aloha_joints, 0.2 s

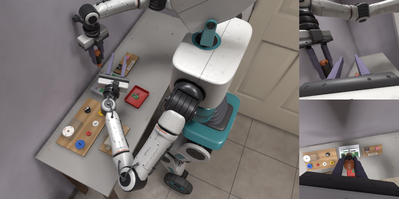R joints 100 -10 -90 50 96 -93 76, 527 82 996, 5 1 -100, -27 -96 -2, 33. L joints 12 53 -32 122 -47 25 -91, 431 45 1018, 37 -93 5, -91 -37 -20, 47. Torso joints 347. Base. Camera -59 656 1887, 25 -47 -85, -88 -47 -1
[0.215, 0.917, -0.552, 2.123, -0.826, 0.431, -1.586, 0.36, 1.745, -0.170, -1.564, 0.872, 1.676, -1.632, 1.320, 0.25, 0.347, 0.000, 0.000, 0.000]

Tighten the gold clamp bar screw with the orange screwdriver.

[0.212, 0.914, -0.550, 2.120, -0.826, 0.434, -1.591, 0.36, 1.734, -0.172, -1.548, 0.866, 1.655, -1.638, 0.794, 0.00, 0.348, 0.000, 0.000, 0.000]
